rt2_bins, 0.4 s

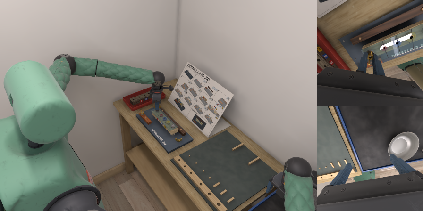R 811 -331 200, 0 0 -100, 0 -100 0, 110. L 751 519 110, 0 0 -100, -59 -81 0, 16. Camera 72 -575 1210, 41 65 -65, 85 -53 1

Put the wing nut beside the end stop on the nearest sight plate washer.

0 128 128 128 128 128 128 0 128 128 126 129 128 128 163
